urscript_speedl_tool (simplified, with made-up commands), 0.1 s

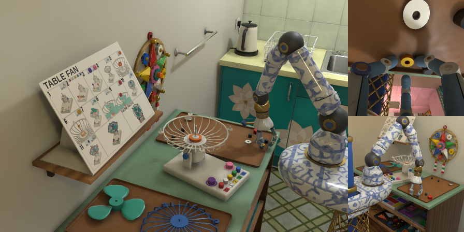R 460 985 1564, 19 98 -5, 71 -10 70, 35, tips 0 -25 146, 23 13 146, -22 13 147. Base. Camera 1007, 1 47 88, 100 -2 0

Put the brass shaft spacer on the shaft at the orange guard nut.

speedl(in_tool([0.000, 0.000, 0.000, 0.00, 0.00, 0.00]), a=5)
rq_move(223)
set_thumb([0.000, 0.050, 0.000])
set_index([-0.050, -0.020, 0.000])
set_middle([0.050, -0.020, 0.000])
set_base([0.000, 0.000, 0.00])
